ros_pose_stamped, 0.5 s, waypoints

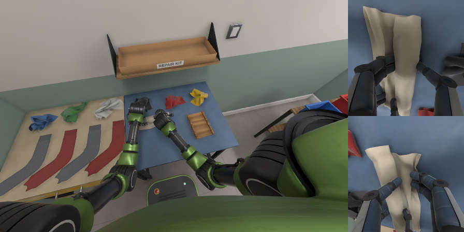R 558 -32 801, 23 0 -97, -97 0 -23, 16, tips 0 -17 146, 12 16 147, -12 16 147. L 602 89 798, -2 0 -100, 100 -1 -2, 41, tips 0 29 145, 12 -30 146, -12 -29 146. Base. Camera 99 -16 1604, 51 -12 -85, -23 -97 0
right_pose: {position: {x: 0.5576, y: -0.0319, z: 0.8010}, orientation: {x: -0.703, y: 0.702, z: -0.082, w: 0.081}}
right_gripper: {position: 0.0159}
right_thumb: {thumb_x: 0.0000, thumb_y: -0.0169, thumb_z: 0.1456}
right_index: {index_x: 0.0115, index_y: 0.0163, index_z: 0.1466}
right_middle: {middle_x: -0.0115, middle_y: 0.0159, middle_z: 0.1466}
left_pose: {position: {x: 0.6024, y: 0.0887, z: 0.7981}, orientation: {x: -0.712, y: -0.702, z: 0.008, w: 0.006}}
left_gripper: {position: 0.0412}
left_thumb: {thumb_x: 0.0000, thumb_y: 0.0289, thumb_z: 0.1445}
left_index: {index_x: 0.0115, index_y: -0.0299, index_z: 0.1462}
left_middle: {middle_x: -0.0115, middle_y: -0.0290, middle_z: 0.1460}
base: {forward: 0.0000, left: 0.0000, turn_left: 0.000}

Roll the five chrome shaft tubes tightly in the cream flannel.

right_pose: {position: {x: 0.5575, y: -0.0323, z: 0.7985}, orientation: {x: -0.703, y: 0.702, z: -0.082, w: 0.081}}
right_gripper: {position: 0.0190}
right_thumb: {thumb_x: 0.0000, thumb_y: -0.0173, thumb_z: 0.1453}
right_index: {index_x: 0.0115, index_y: 0.0206, index_z: 0.1484}
right_middle: {middle_x: -0.0115, middle_y: 0.0162, middle_z: 0.1466}
left_pose: {position: {x: 0.6005, y: 0.0894, z: 0.8004}, orientation: {x: -0.712, y: -0.702, z: 0.008, w: 0.007}}
left_gripper: {position: 0.0148}
left_thumb: {thumb_x: 0.0000, thumb_y: 0.0088, thumb_z: 0.1382}
left_index: {index_x: 0.0115, index_y: -0.0123, index_z: 0.1421}
left_middle: {middle_x: -0.0115, middle_y: -0.0126, middle_z: 0.1420}
base: {forward: 0.0001, left: 0.0000, turn_left: 0.000}
